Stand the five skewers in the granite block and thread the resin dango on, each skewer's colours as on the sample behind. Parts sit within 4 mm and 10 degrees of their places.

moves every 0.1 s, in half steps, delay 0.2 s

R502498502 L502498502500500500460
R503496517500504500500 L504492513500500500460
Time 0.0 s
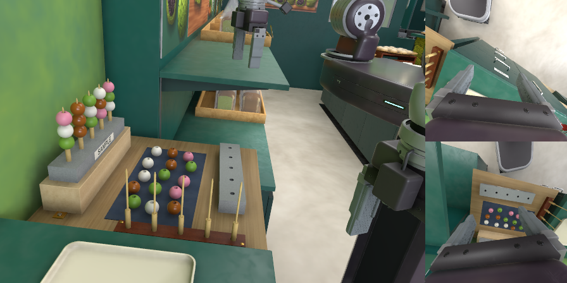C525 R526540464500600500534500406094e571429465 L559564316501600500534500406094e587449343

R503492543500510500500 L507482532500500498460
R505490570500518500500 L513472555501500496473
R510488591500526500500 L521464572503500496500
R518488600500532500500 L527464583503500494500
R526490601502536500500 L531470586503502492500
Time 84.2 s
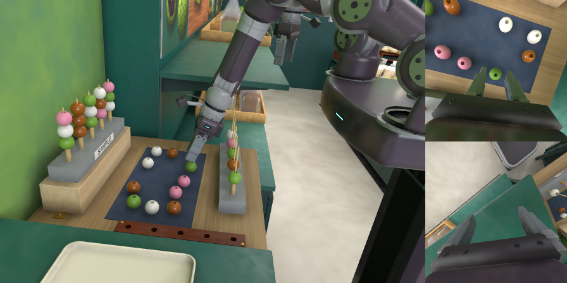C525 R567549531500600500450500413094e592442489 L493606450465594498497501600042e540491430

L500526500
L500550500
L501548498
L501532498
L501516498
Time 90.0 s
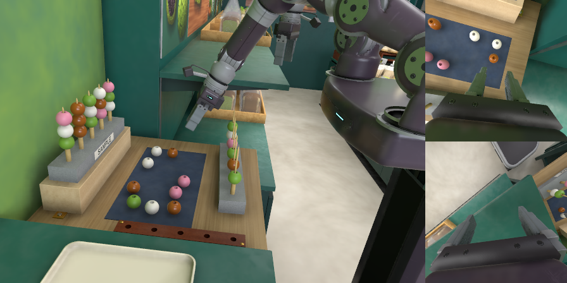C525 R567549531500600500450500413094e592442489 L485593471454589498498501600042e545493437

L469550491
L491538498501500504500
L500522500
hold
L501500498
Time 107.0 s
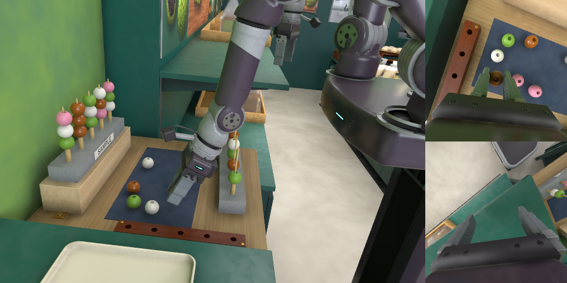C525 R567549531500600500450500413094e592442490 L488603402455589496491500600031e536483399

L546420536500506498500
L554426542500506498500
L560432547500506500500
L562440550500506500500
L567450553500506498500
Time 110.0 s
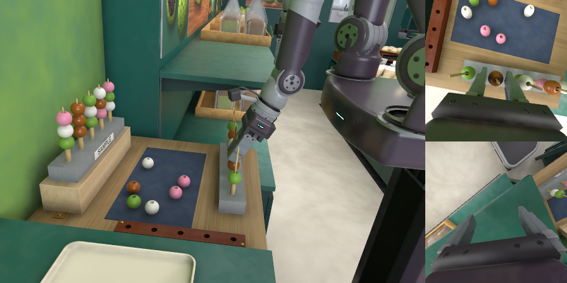C525 R567549531500600500450500413094e592442490 L521593429455589500502501600042e556473420

L498496499
L479482497
L458470490500498500500
L437464479500496500500
L422466469500496500500
L417474457500494500500
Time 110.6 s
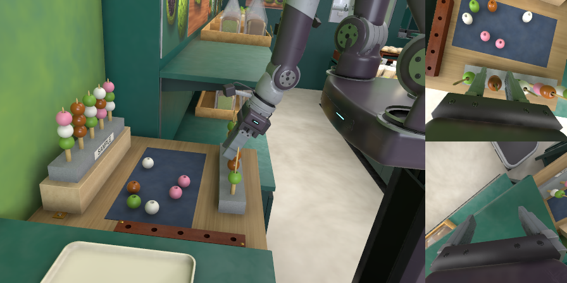C525 R567549531500600500450500413094e592442490 L514588428456590500501501600042e553469416

L419486449500494500500
L421498442500494502500
L424508437500492502500
L426518438
L433532439499494502500
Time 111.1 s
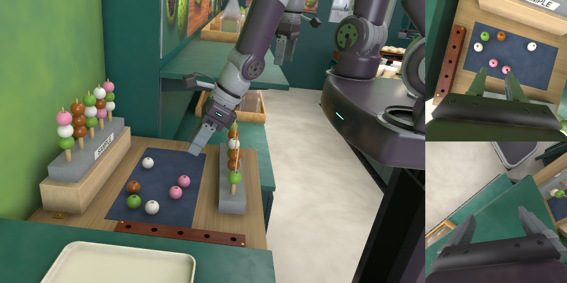C525 R567549531500600500450500413094e592442490 L491584415456590498495500600042e541469404

L442548443499494502500
L453560452500494500500
L471562468
L485556483500498502500
R504498499 L497542495
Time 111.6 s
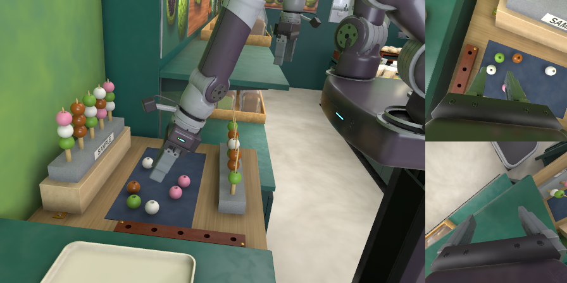C525 R567549531500600500450500413094e592442490 L475597400457590495490501599042e529484396

L502526500499498502500
L504512501
hold
hold
hold
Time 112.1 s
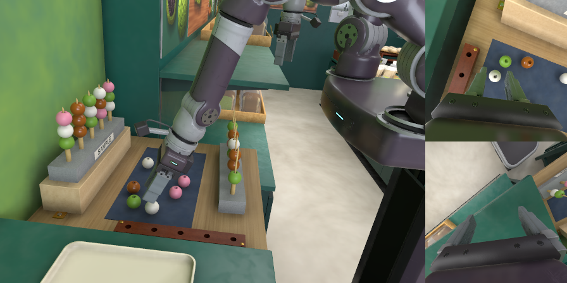C525 R567549531500600500450500413094e592442490 L474605399456590494489501599042e527490397

L501526498
L501552498
L502550500
L502532500
L502516500
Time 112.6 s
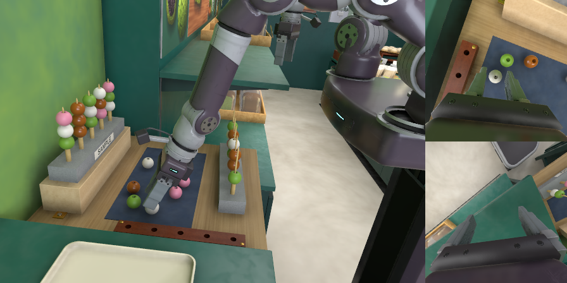C525 R567549531500600500450500413094e592442490 L474611399456590494489501599042e526496397

hold
hold
L502498500502500500460
L502498500502500500460
L501498498500502500460
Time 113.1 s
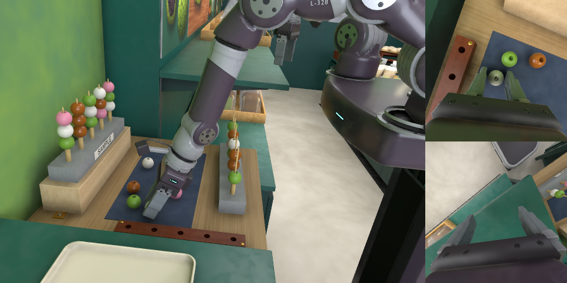C525 R567549531500600500450500413094e592442490 L474616399456590494489501599042e526500397

hold
hold
hold
L504470499
L506438500
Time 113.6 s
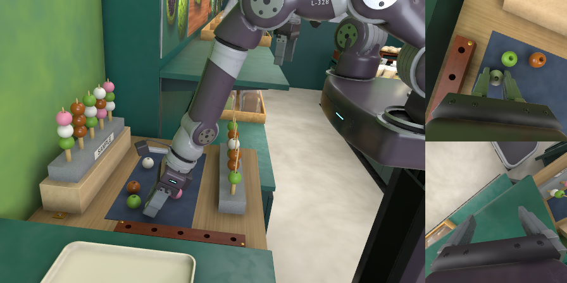C525 R567549531500600500450500413094e592442490 L474616399456590495490501599030e526500397

L519416503500502500500
L531408507500504500500
L544408511500506500500
L557412514500506498500
L566420516500506498500
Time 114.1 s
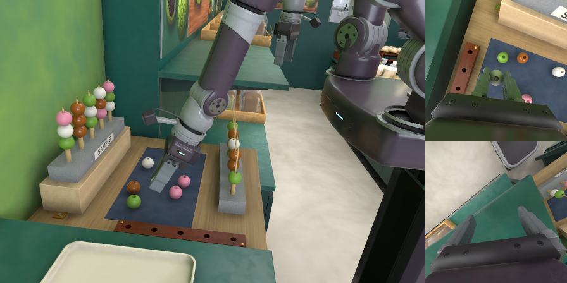C525 R567549531500600500450500413094e592442490 L480594401455589496493500600030e534480397

Re500502500 L573430518500506498500e553424507
L582438520500506498500
L586444521500504498500
L590452522501504498500
L593462524501506498500
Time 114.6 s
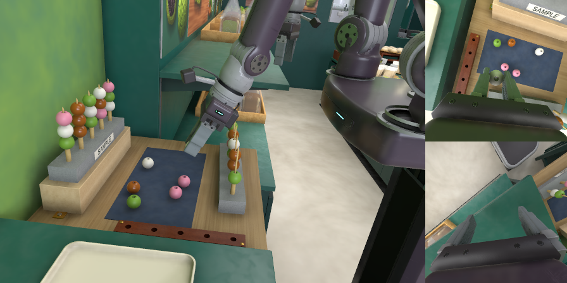C525 R567549531500600500451500413094e592442490 L497577406455589498497501600030e547463398

L590480522
L580498521500504498500
L551514512
L519522503
L504516499
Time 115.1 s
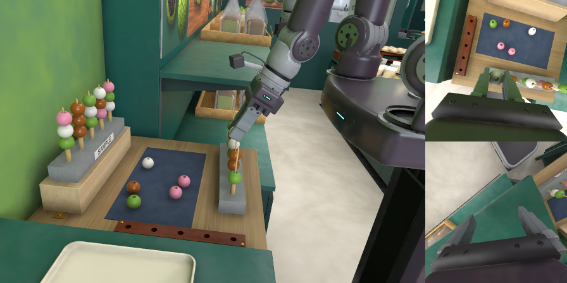C525 R567549531500600500450500413094e592442490 L520571413455589500501501600030e564453400

hold
hold
hold
L502510500
L502522500
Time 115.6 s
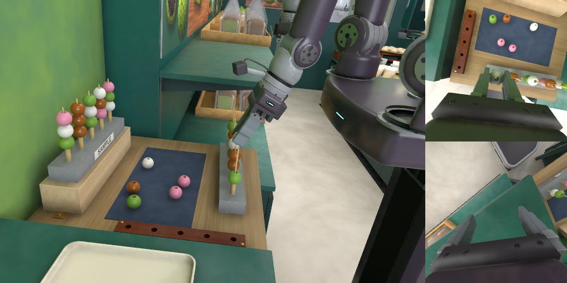C525 R567549531500600500450500413094e592442489 L521574413456590500502500600030e564456401

L500528500
L500536500
L501554498e469546523
Re500500500 L501566498e465558524
L502554500
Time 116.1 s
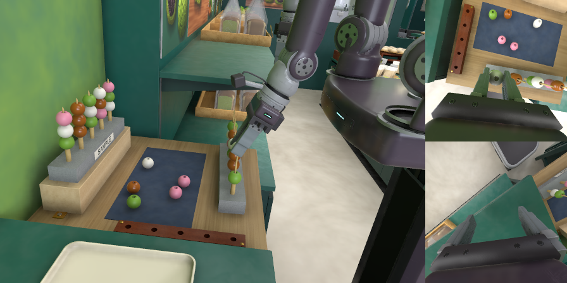C525 R567549531500600500450500413094e592442489 L521584413456590500501501600030e559464405

L502534500
L503516497
hold
hold
hold
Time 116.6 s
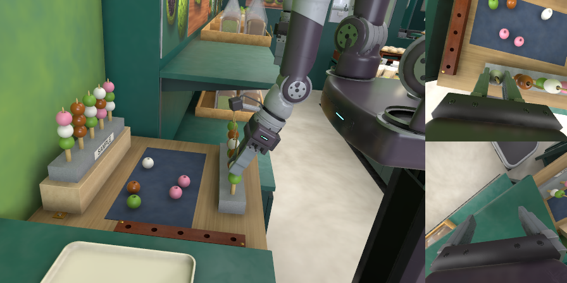C525 R567549531500600500450500413094e592442489 L521593413456590500502500600030e555472408

L500498498500500500512
hold
hold
hold
L498496499
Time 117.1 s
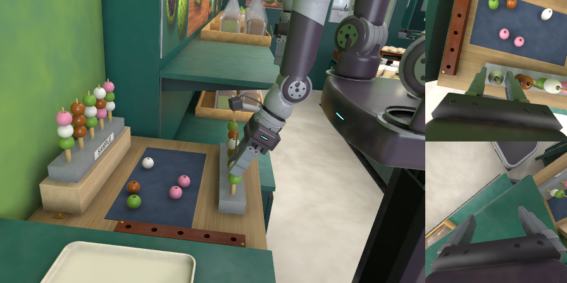C525 R567549531500600500450500413094e592442489 L521592413456590500502500600042e555472408

L478482502
L456468505501498498500
L436466515501498496500
L420474527499498494500
L415494540500498494500
L420518550500498494500
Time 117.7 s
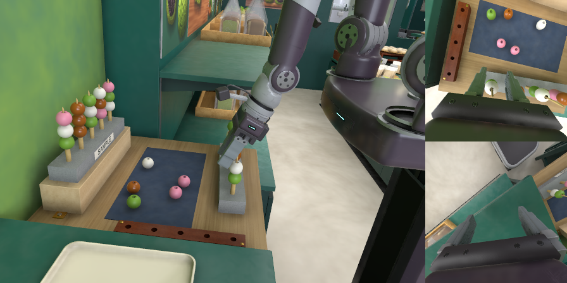C525 R567549531500600500450500413094e592442489 L512587415457590500501500600042e553468406

L433542552500498494500
L450560548500498494500
L469564533
L484560519500498500500
L494544508
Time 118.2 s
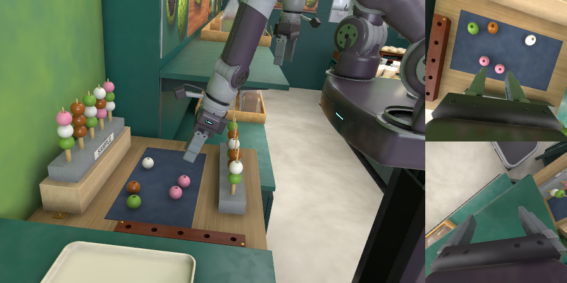C525 R567549531500600500450500413094e592442489 L491597428465594498498501600042e535481416

L500528502
L502512500502502500500
hold
hold
hold
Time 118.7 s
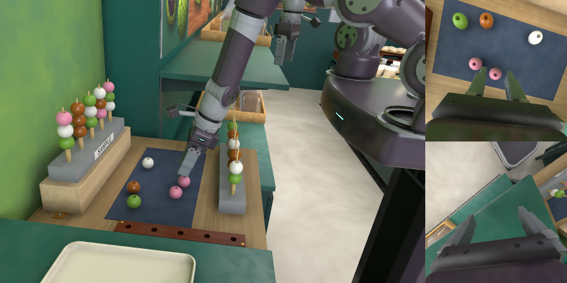C525 R567549531500600500450500413094e592442489 L490606430465594499498501600042e533487418

L501526498
L501550498
L501548498
L501532498
L501516498
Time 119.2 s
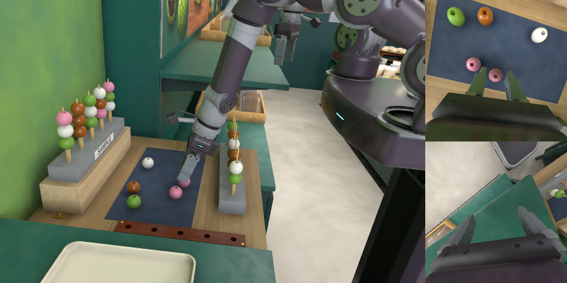C525 R567549531500600500450500413094e592442489 L490613430466594499498501600042e532495419

hold
L502498500
L502498500500500502460
L501498498500500500460
L501498498500500500460
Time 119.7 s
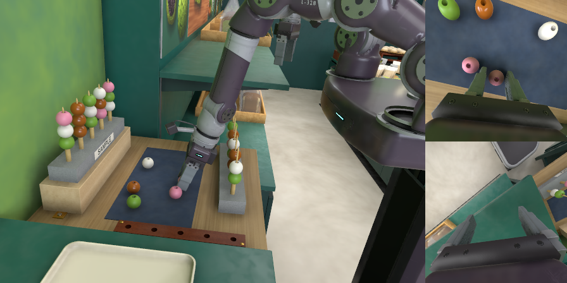C525 R567549531500600500450500413094e592442489 L490616430465594499498500600042e532497419

hold
hold
hold
L504466501
L507432504
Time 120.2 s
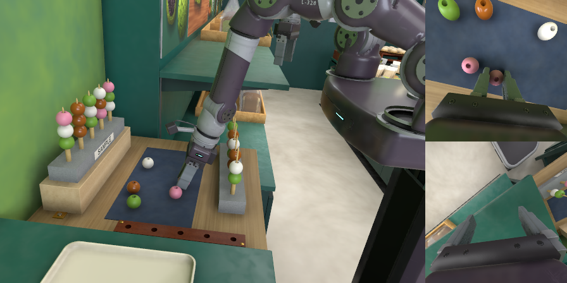C525 R567549531500600500450500413094e592442489 L490616430465594499498500600031e532497419

L517412516
L524404529
L534404543
L541412554500502498500
L547422562
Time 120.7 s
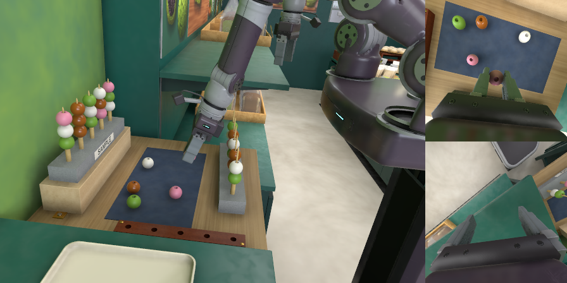C525 R567549531500600500450500413094e592442489 L494593437464593499498500600031e540477420

L551430569500502500500
L556438574500502500500
L557446578
L558454582500502500500
L561462585
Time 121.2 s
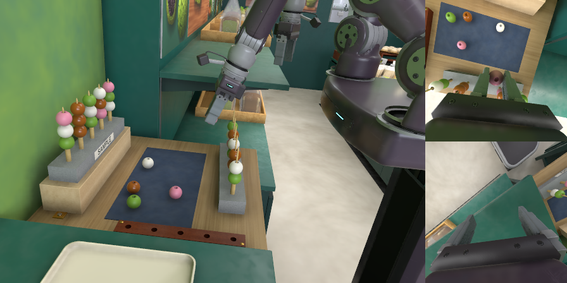C525 R567549531500600500451500413094e592442489 L507575456464593499499501600031e556465426

L559478584501502498500
L554494575501502498500
L535510547502502500500
L513522517
L503516503
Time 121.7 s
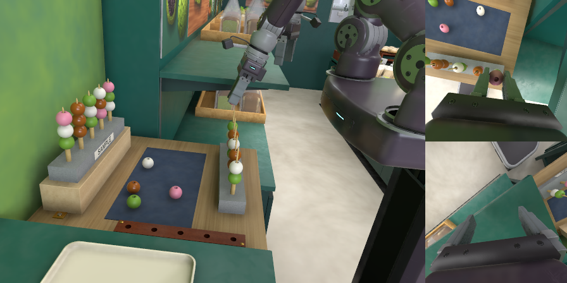C525 R567549531500600500451500413094e592442489 L521571476464593499501501600031e565467435

hold
hold
hold
L501510498
L501522498
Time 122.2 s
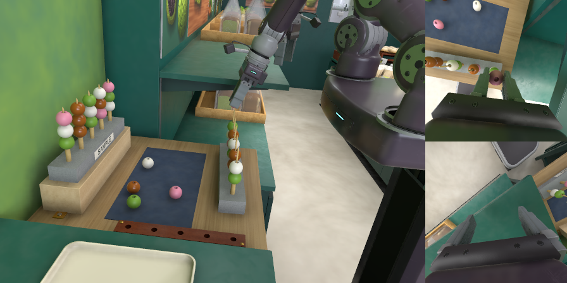C525 R567549531500600500450500413094e592442489 L521574477465594500501501600031e565469436

L501534498
L502542500
L502540500
L501530498
L501516498
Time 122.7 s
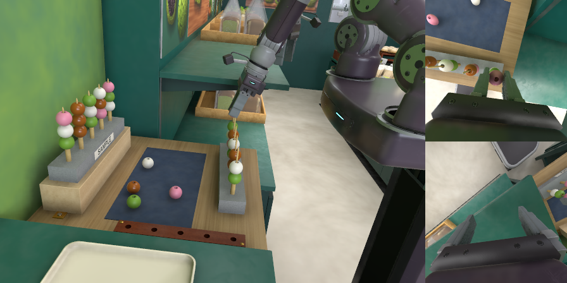C525 R567549531500600500450500413094e592442489 L521582477465594499501501600031e564473439

hold
hold
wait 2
L501498498500500500511
hold
hold
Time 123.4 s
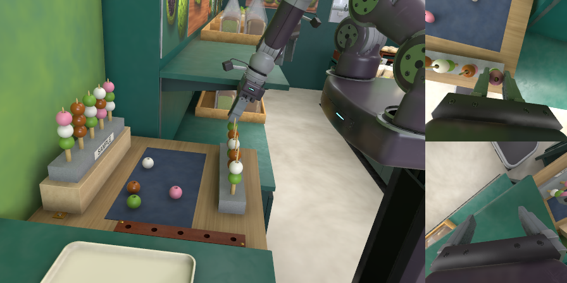C525 R567549531500600500450500413094e592442489 L521585477465594500501501600031e563476441

hold
L495496497
L476486494
L449476488500500502500
L426478476501498504500
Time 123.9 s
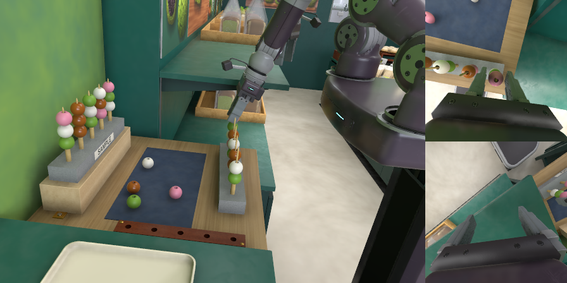C525 R567549531500600500450500413094e592442489 L519584477465594500501501600042e562476440

L409486466
L403496459499498504500
L404504455500498506500
L406512454500500506500
L407518452500500506500
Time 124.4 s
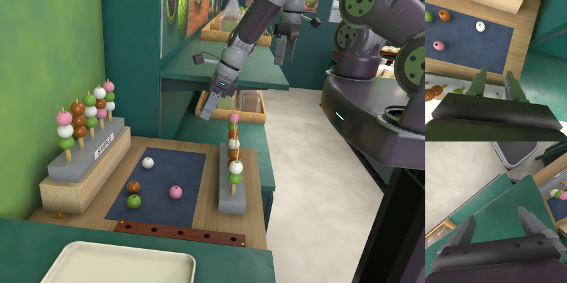C525 R567549531500600500450500413094e592442489 L495582467462593499499501600042e549478433

L409526451500498508500
L411534453500498508500
L416544455501498506500
L425552457501498506500
L444558469
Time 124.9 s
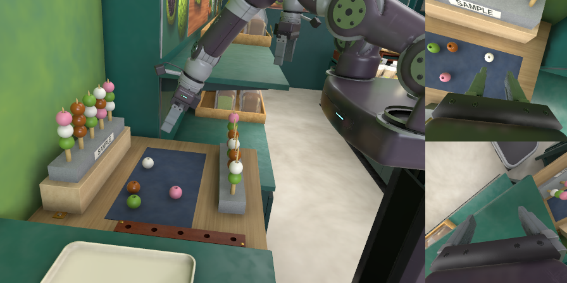C525 R567549531500600500450500413094e592442489 L470591455458591498498501600042e535491426

L468560481499500504500
L487546491
L497530497501500504500
L502514500
hold
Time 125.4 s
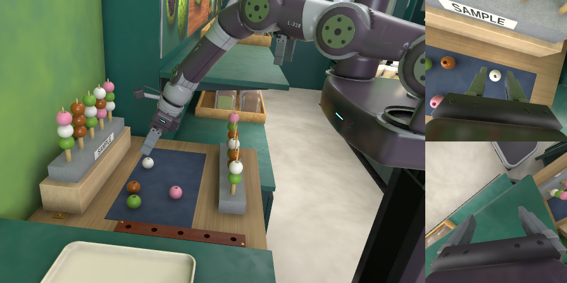C525 R567549531500600500450500413094e592442489 L461605450456590497497502600042e530505424

hold
hold
L502526500
L502552500
L502550500
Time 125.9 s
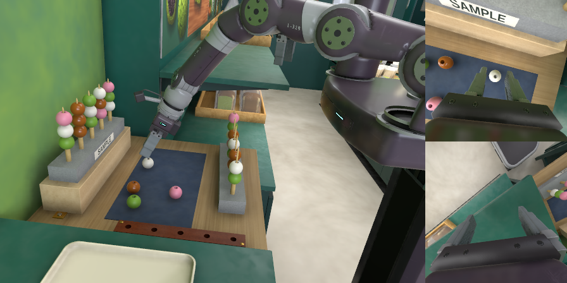C525 R567549531500600500451500413094e592442489 L461606450455589498497501600042e530506424

L502534500
L501516498
hold
hold
L502498500500500500460
